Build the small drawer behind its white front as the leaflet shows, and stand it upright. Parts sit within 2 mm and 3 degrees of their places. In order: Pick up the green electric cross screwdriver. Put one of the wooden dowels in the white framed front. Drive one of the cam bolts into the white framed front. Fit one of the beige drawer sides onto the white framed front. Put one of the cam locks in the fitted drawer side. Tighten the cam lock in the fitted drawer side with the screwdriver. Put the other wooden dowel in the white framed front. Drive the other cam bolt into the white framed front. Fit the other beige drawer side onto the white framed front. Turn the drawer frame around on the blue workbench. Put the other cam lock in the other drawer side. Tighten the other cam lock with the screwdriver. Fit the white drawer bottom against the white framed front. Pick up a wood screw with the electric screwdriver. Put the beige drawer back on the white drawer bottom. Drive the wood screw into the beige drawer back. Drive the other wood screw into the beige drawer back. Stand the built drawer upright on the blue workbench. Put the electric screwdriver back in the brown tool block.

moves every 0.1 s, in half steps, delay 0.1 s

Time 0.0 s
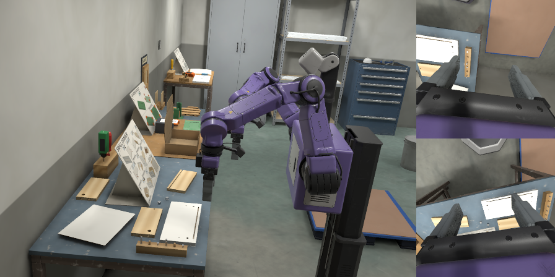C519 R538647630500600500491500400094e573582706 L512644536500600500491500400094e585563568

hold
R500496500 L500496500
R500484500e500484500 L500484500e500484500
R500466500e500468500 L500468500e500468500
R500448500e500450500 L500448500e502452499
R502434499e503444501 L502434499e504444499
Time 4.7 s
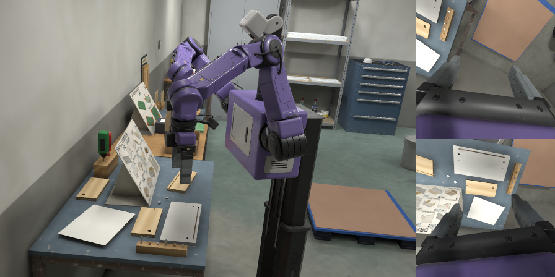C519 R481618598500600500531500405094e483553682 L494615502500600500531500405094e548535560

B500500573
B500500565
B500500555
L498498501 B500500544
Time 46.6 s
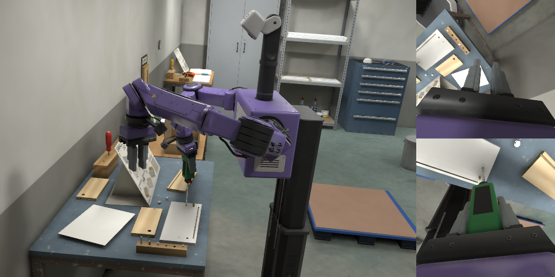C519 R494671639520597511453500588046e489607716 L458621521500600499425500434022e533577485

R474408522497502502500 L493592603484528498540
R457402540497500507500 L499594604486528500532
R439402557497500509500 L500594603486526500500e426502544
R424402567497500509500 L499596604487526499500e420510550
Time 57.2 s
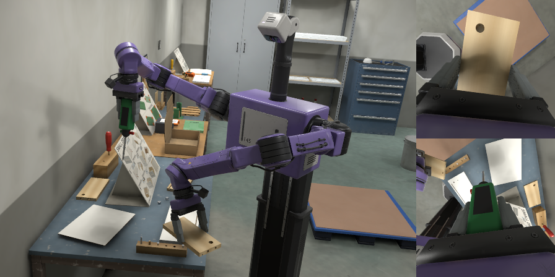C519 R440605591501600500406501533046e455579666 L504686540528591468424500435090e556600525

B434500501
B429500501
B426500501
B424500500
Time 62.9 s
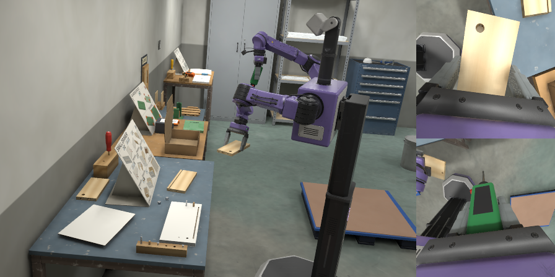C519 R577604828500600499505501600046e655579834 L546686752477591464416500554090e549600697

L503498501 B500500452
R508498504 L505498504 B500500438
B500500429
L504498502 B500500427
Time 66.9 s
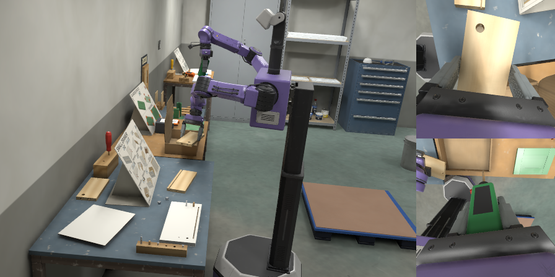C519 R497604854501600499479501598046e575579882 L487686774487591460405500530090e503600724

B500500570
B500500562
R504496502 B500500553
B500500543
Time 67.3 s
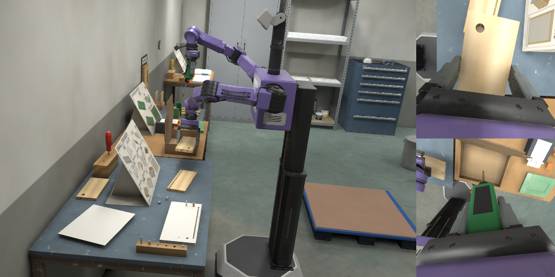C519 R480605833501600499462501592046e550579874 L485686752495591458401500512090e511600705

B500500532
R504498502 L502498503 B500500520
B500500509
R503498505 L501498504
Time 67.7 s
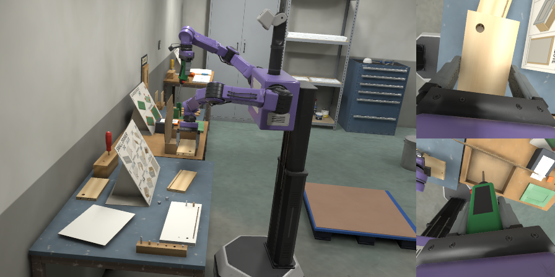C519 R474604823501600499454501589046e538579869 L486686742498591458400500504090e516600696

hold
hold
hold
hold
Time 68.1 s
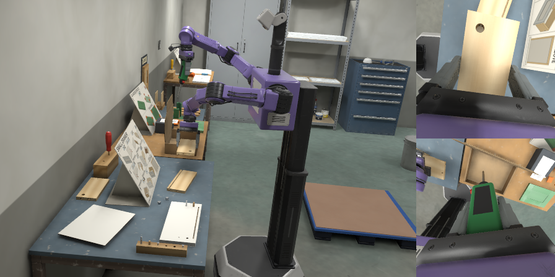C519 R474604824501600499454502589046e538579869 L486686743498590457400500504090e516600697

L504498481497514492500
L506496462492526484500
L508494447490538478500
L508494442488542474500
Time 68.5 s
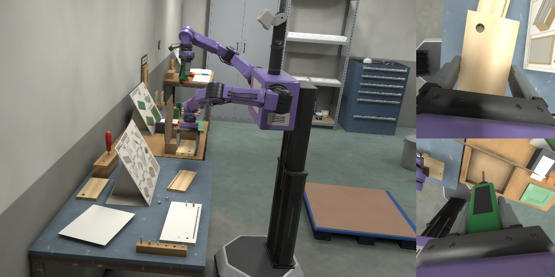C519 R474604824501600499454502589046e538579869 L486686740499590456401505512090e516600695

L509494441490542473500e498506461
L508494440488542474500
L508494442488542474500
L508494442488542474500
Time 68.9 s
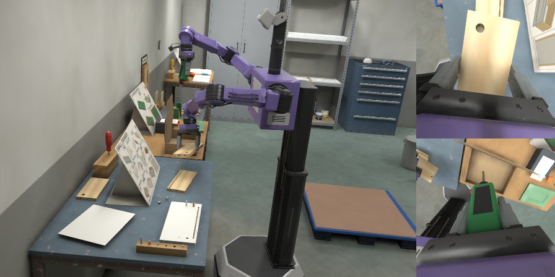C519 R474604824501600499454501589046e538579869 L487685730501587450408520534090e516600689

L508494442488542474500
L507494441490542473500
L507494441490542473500e504506459
L507494441490540473500e504510459
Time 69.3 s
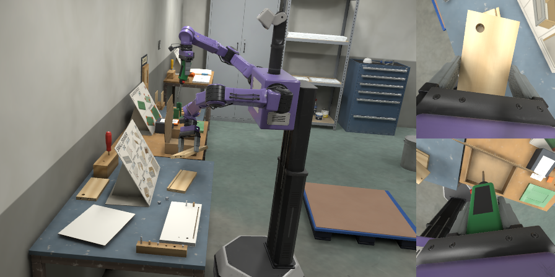C519 R474604824501600499454502589046e538579869 L488684721500583445423535553090e516600683

L508494442489540472500
L508492442489540472500
L508494442489540472500
L509494441489540472500
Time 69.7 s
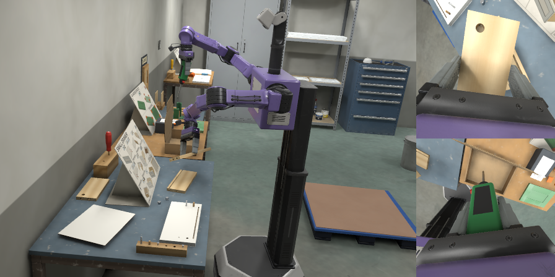C519 R474604824501600499454501589046e538579869 L489683712500580440444550566090e517601676

L509494441489538469500
L508494440488538467500e511508459
L507494441488538467500
L508494442488536467500
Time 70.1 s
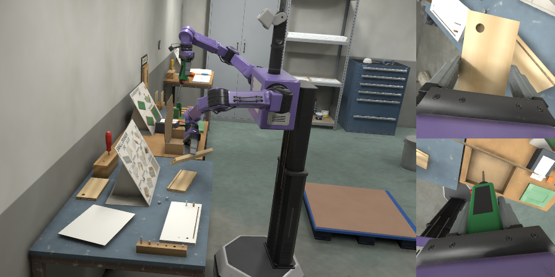C519 R474604824501600499454501589046e538579869 L490683702500576435469561573090e519601670

L508492442488536467500
L508492442488536467500
L508494442487536466500
L508494442487534466500e516508463
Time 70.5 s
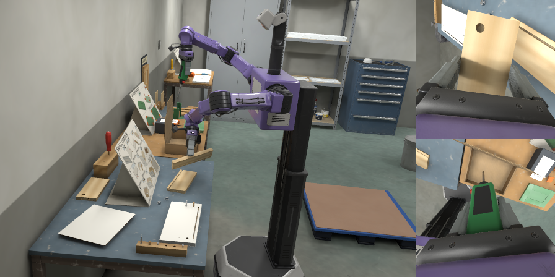C519 R474604824501600499454501589046e538579869 L491682693499572431496569572090e521602664

L508494442489534464500
L508494442489534464500
L508494442489534464500
L508494442489534464500
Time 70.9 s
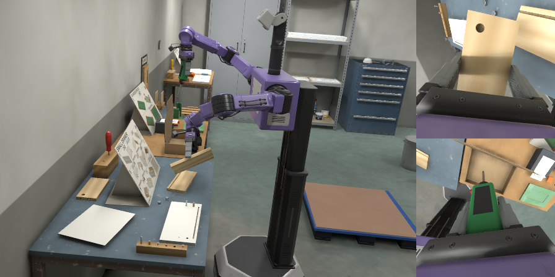C519 R474604824501600499454501589046e538579869 L492681683499568426524572565090e523603658

L508494442488532463500
L508494442488532463500e514492474
L508494442488530463500e515496476
L508492442488530463500e517494472
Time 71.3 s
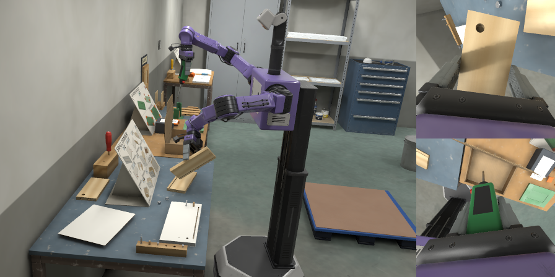C519 R474604824501600499454501589046e538579869 L493680674499563422550568554090e526604652

L508492442488530460500e519492474
L508492442488530460500e516490477
L508492442488528460500e519492474
L508494442488526460500e518492476
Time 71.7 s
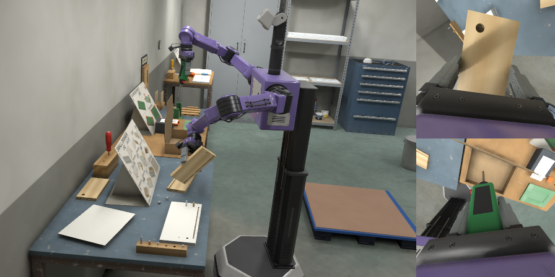C519 R474604824501600499454501589046e538579869 L494679665498558418572557539090e529602648

L508494442488526460500e516490480
L508494442487526458500
L508492442487526458500
L508492442487526458500e519496478
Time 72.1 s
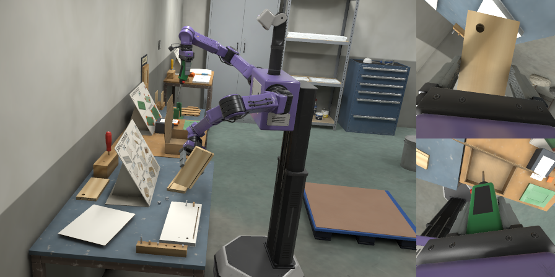C519 R474604824501600499454501589046e538579869 L495678655498553415588541523090e532601644

L506492443487526458500e519490478
L506494443487526458500
L507494445487526458500
L507498445488526460500
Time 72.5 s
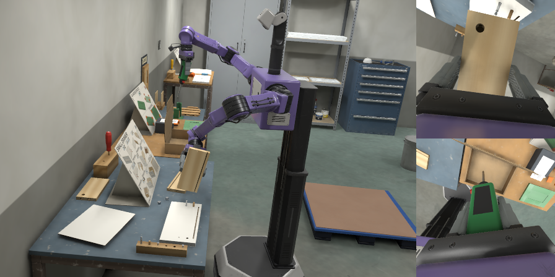C519 R474604824501600499454501589046e538579869 L496677646497547412598519507090e535600640

L506514455491522468500
L504530466492516477500
L502532482
hold
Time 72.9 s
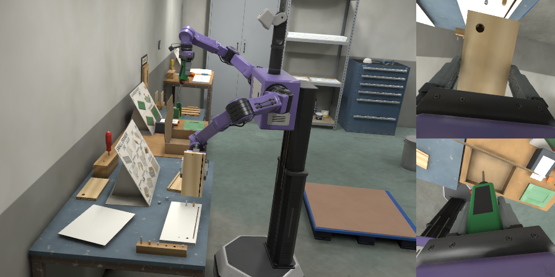C519 R474604824501600499454501589046e538579869 L497680639495543410600502495090e539603637

hold
hold
L503498501
hold
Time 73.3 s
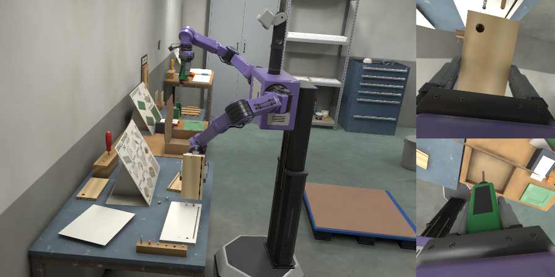C519 R474604824501600499454501589046e538579869 L497682638495542409600500494090e539604637

hold
hold
L502498499
hold
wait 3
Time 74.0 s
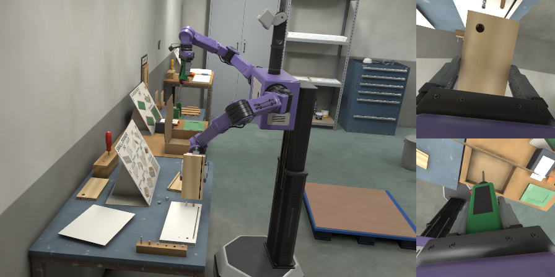C519 R474604824501600499454501589046e538579869 L497682638495542410600500494090e539604637

L500508500
L500514500
L501514502
L503508501
hold
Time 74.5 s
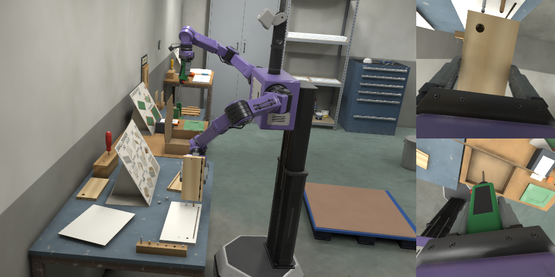C519 R474604824501600499454501589046e538579869 L497684638495542409600500495090e538605637

L502500499
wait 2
L500500500
L500504500
L500506500e502510499
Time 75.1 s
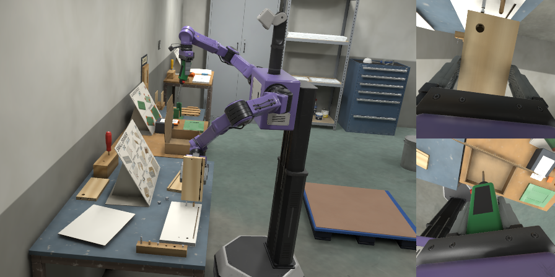C519 R474604824501600499454501589046e538579869 L497684638495542410600500494090e538605637

L500510500
L500510500
L500510500
L501510502
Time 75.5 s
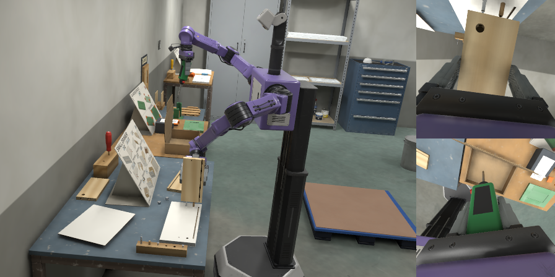C519 R474604824501600499454501589046e538579869 L497685638495542409600500495090e538607637

L503510501
L503510501
L502510499502500499500
L500510500
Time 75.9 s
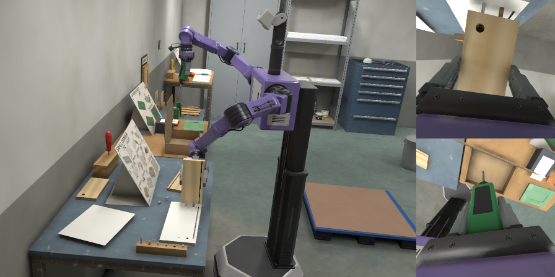C519 R474604824501600499454501589046e538579869 L497687638495542409600501494090e538608638

L502512499
L502514499
L502516499
L502516499
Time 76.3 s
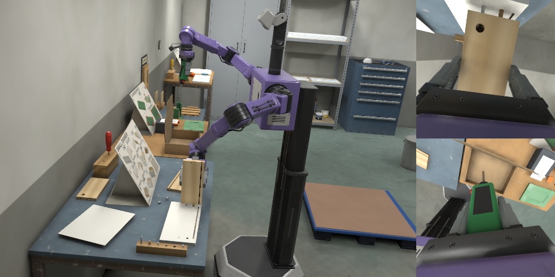C519 R474604824501600499454501589046e538579869 L497688638495542409600500494090e537609638

L502518499
L502518499
hold
L499500498502500499500
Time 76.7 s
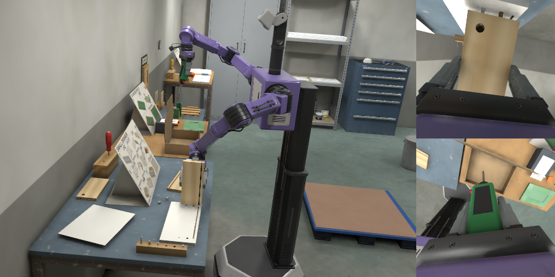C519 R474604824501600499454501589046e538579869 L497689638495541409600500494090e537609639

L501500497
hold
hold
hold
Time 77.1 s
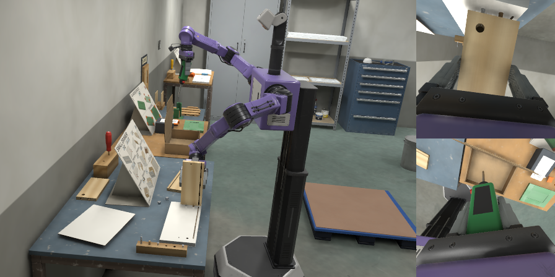C519 R474604824501600499454501589046e538579869 L497689638495542409600500494090e537609639

hold
L502500499500500500510
hold
hold
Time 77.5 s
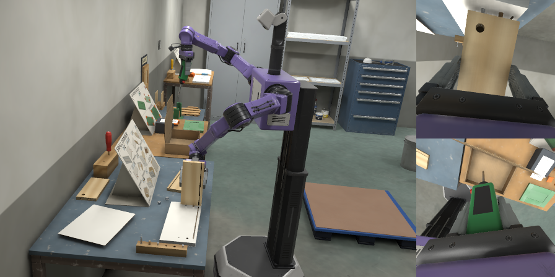C519 R474604824501600499454501589046e538579869 L497689638495542409600500494094e537609639

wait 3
L501496509
L504486531
L503466553501498502500
L503436560504496507500
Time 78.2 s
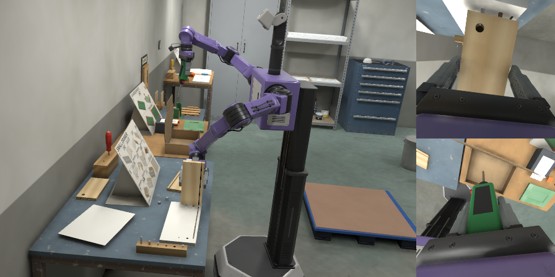C519 R474604824501600499454501589046e538579869 L497689639495542409600500494094e537608639

L504408550507492514500e494434506
L504382531513486523500e517416486
L503370512514482529500e532400479
L503372501516478535500e538396482
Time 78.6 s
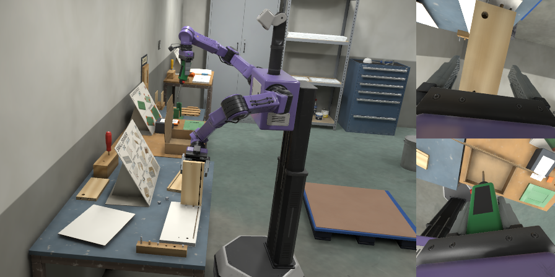C519 R474605824501600499454502589046e538579869 L498676648495545411600507497094e535599641

L502388496517474537460e543412481
L502416496517470537460
L501440494517466537460
L502460492517466537500
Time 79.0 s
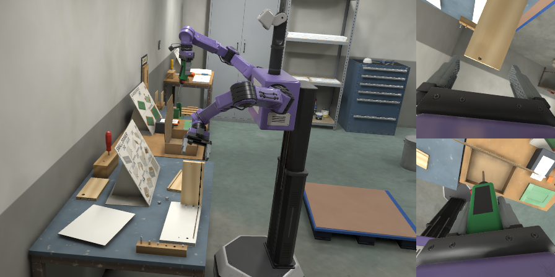C519 R474604824501600499454501589046e538579869 L498658648496553415596525512094e542584637

L503474491517466537500
L503482491517466534460
L503488491517466534476
L502492492517466534500
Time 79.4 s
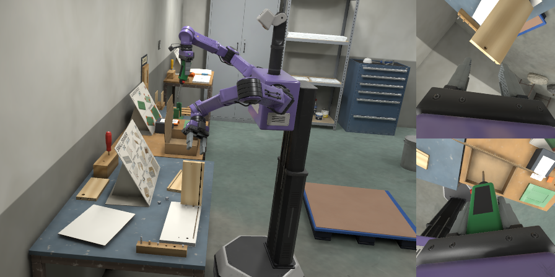C519 R474604824501600499454501589046e538579869 L498652647501560420585542532052e547581634

L502496492516466535500
L502500492516466535500
L502502492517466534500
L502504492517466534500
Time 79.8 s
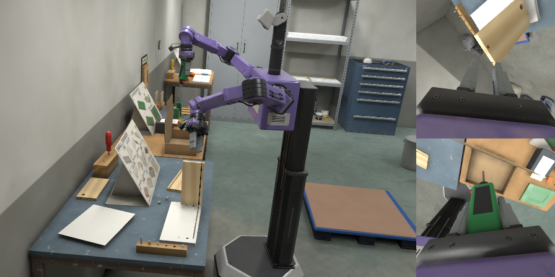C519 R474604824501600499454501589046e538579869 L499651646503568427567553552030e551580631

L502504492517466534500e532516476
L502502492517466534500
L500502493517464534500
L500502493516464532500
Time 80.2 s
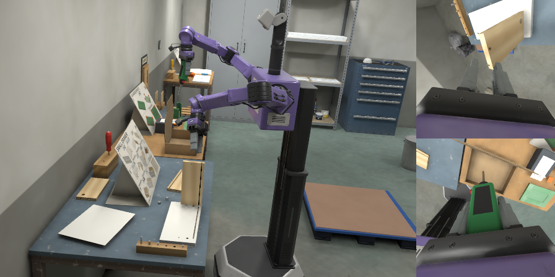C519 R474604824501600499454501589046e538579869 L499652644503576434545558568030e556582628

L499504491516462532500
L502504492517462530500
L502502492516460528500
L502502492515460526500
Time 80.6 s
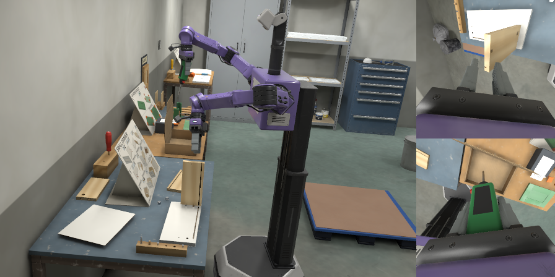C519 R474604824501600499454501589046e538579869 L498652643501582442519556580030e561584625

L502502492516458525500
L502502492515458523500
L502500492517456522500
L503500491515454519500
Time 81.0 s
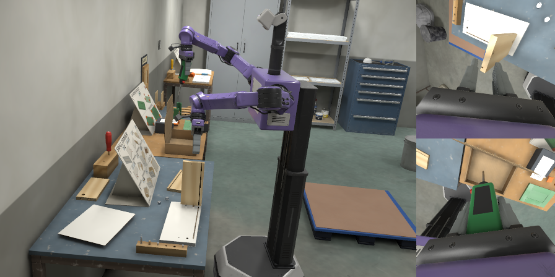C519 R474604824501600499454501589046e538579869 L499653642502587450492550586030e565585623

L503502491517454518500e518514491
L502502492515454516500
L503502493515454516500
L503502493515454516500
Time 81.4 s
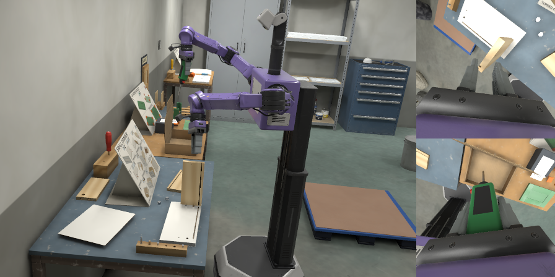C519 R474604824501600499454501589046e538579869 L499653641504591459465540585030e568587622

L503502493517454515500
L502500492517454515500
L500500493517454515500
L500500493515454516500
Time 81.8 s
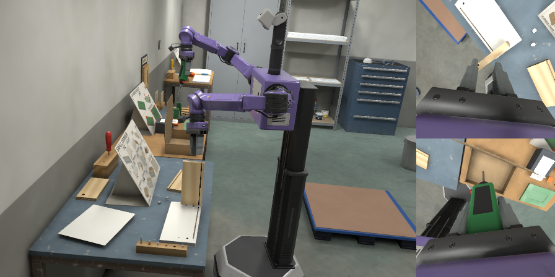C519 R474604824501600499454501589046e538579869 L499653640505595469441528575030e571588620

L500502493515454516500
L500502493515454516500
L500502493517454515500
L501500494516454513500
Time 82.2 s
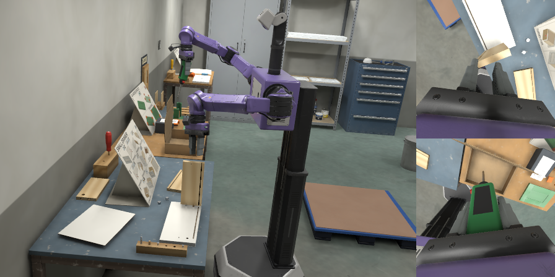C519 R474604824501600499454501589046e538579869 L499654638503598478421516559030e575590619

L501500494518452512500
L501500497517452511500
L501500497517452508500
L501500502516452506500
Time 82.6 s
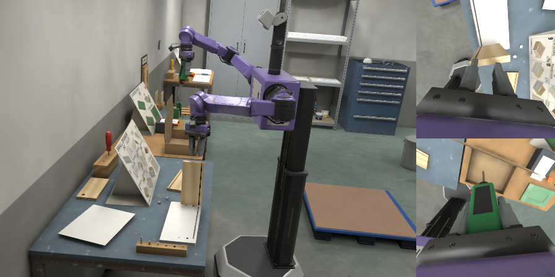C519 R474604824501600499454501589046e538579869 L499654638500599488407505537030e579593618

L499506503517454503500
L501524504513462501500
L501536502510474501500
L501532502
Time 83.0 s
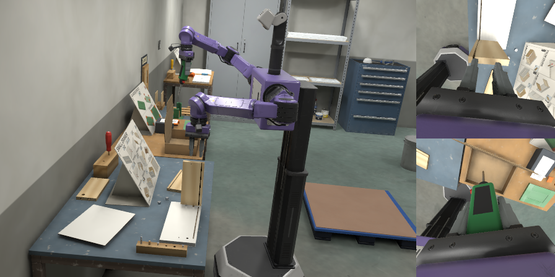C519 R474604824501600499454501589046e538579869 L499655638500600497401500512030e580595618

L500518500503494501500
hold
hold
hold
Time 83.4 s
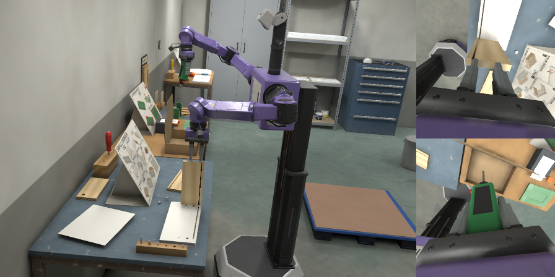C519 R474604824501600499454501589046e538579869 L499659638500600500400500506030e580595618

L500506500
L500512500
L500516500
L502514499
L502514499
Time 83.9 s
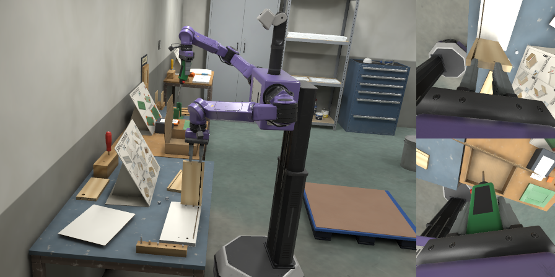C519 R474604824501600499454501589046e538579869 L499660638500600500400500506030e580595618

L502514499
L502516499
L502520499
L501526497
